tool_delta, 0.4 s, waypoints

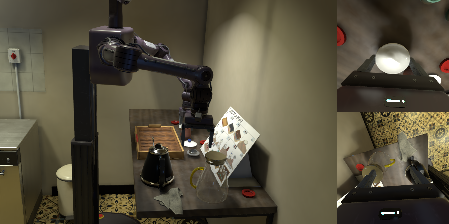R 144 525 1212, 0 100 0, -100 0 4, 98. L 157 748 2002, 1 100 0, 61 -1 -79, 95. Base. Camera 1640, 2 31 95, 100 -6 0

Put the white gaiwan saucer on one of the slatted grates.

R500501499500500500500 L463507421500500500492 B500500500
